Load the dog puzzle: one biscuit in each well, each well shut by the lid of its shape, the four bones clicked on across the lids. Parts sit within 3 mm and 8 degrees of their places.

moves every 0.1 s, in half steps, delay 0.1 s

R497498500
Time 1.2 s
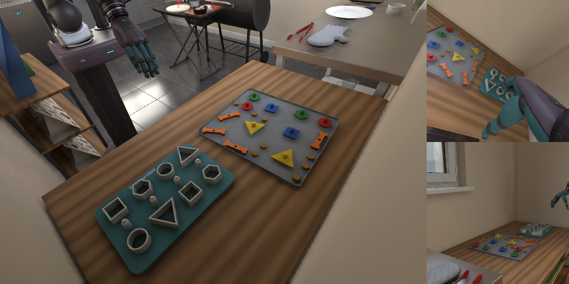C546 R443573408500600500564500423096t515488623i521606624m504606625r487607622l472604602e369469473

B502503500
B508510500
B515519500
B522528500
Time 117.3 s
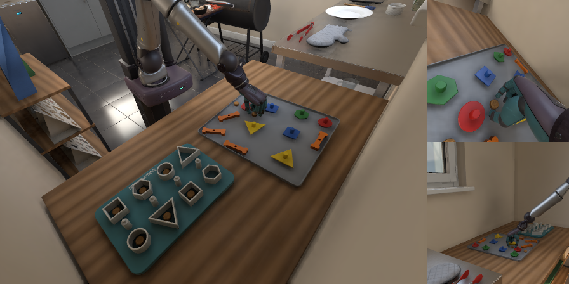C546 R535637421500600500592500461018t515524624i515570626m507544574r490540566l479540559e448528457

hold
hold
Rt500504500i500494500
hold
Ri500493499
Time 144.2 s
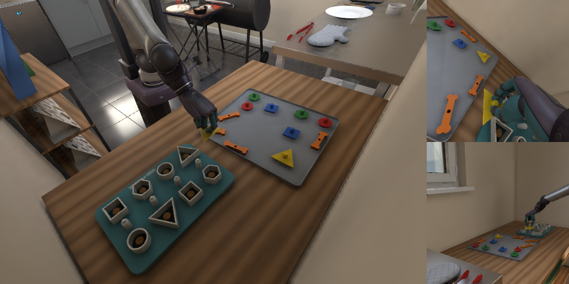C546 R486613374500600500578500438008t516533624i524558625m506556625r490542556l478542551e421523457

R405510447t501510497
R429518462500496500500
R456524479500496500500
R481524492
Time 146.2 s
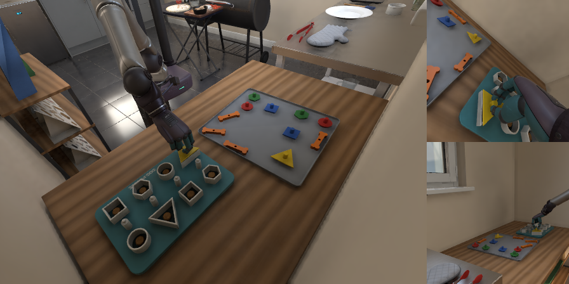C546 R469623364500600501576500435008t516534624i524558625m506555624r489543556l478542551e413527448

R500512500
Ri498493498m500499500
R499498502
hold
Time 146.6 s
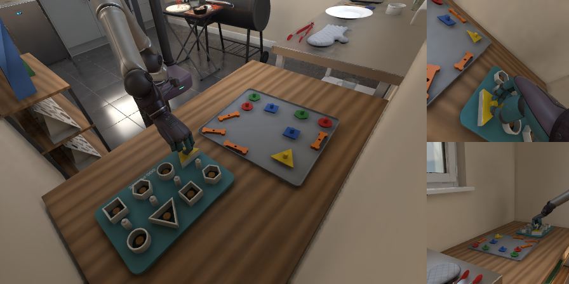C546 R469624364500600500576500435008t516533624i524557625m506555624r489543556l478542551e413528447

hold
R500500500
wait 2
Rt500510497i499495498m499496498
hold
R500502500
R500504500
R500504500
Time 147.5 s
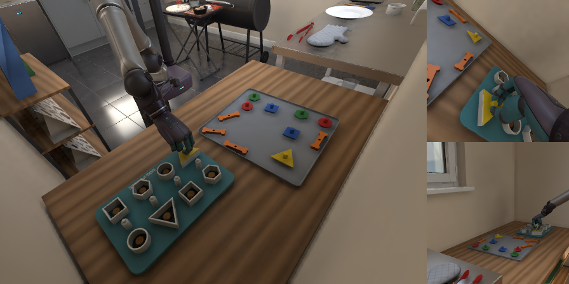C546 R469624364500600501576500435008t516533624i524557625m506554624r489543556l478542551e413528447

hold
R499504502
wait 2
R500496500
R500488500
R500482500
R499480502
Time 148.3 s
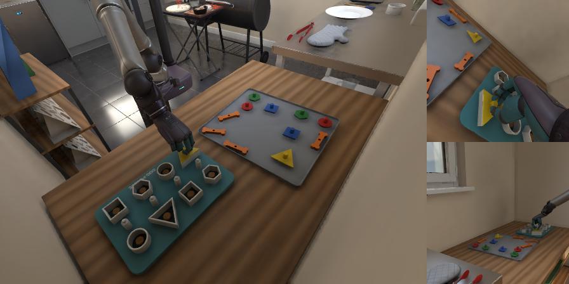C546 R469624364500600501576500435008t516533624i524557625m505554624r489543556l478542551e413528448

hold
R499492502
hold
hold
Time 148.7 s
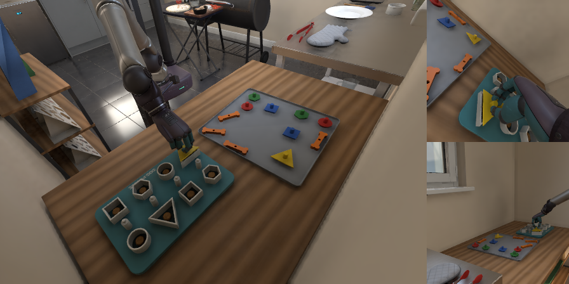C546 R469622364500600500576500435008t515533624i524557625m505554624r489543556l478542551e413527449

hold
hold
hold
R500500503
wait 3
R498500503
R498504503500500493500
R495508504502498487500
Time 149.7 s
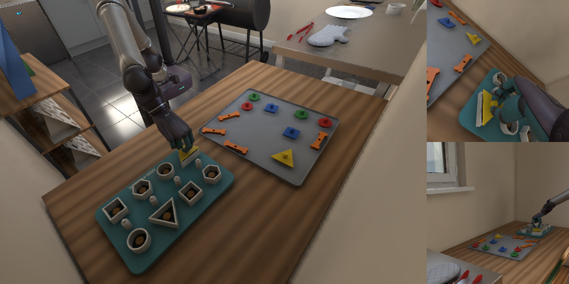C546 R469622364500600501576500435008t515533624i524557625m505554624r489543556l478542551e413527449

R493510503
R494510501500500493500
R499512502
R499512502
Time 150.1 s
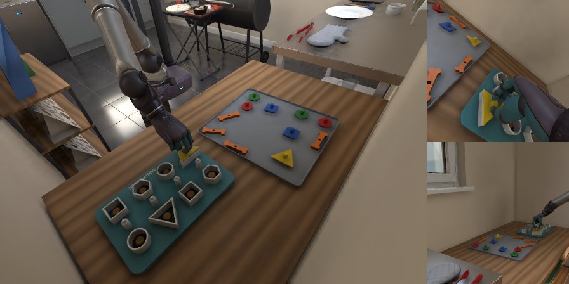C546 R469623364506600501576496435008t515533624i524557625m505554624r489543556l478542551e409528447

R499508502
R499498502
hold
hold
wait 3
